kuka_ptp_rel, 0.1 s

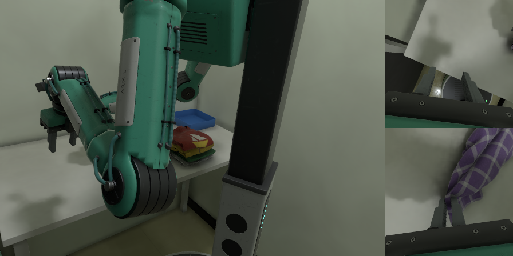R joints 23 0 -49 63 11 -95 69, 483 -46 51, -12 -27 -96, -40 -87 29, 11. L joints -17 24 -13 130 14 -89 15, 375 242 232, 31 -6 -95, -19 -98 0, 50. Torso joints 920. Base. Camera -238 712 603, 38 -84 -38, -89 -44 9

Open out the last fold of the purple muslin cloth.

R: PTP_REL {A1 0.83, A2 -1.61, A3 -0.21, A4 -3.57, A5 -0.40, A6 1.73, A7 0.18}
R: GRIP(5.4)
